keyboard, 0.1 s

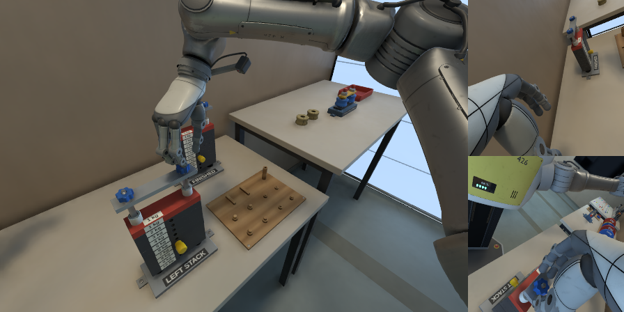R -95 242 342, 0 100 0, -51 0 -86, 35, tips 14 25 134, 25 76 135, 7 76 135, -11 43 71. L -500 199 305, 0 100 -1, -24 -1 -97, 62, tips 12 -12 134, 26 -90 135, 7 -90 135, -11 -43 71. Base. Head -11 36. Camera 571, 0 59 81, 100 0 0

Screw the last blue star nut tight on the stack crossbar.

R> a4 f6 s1 q2 L> x1
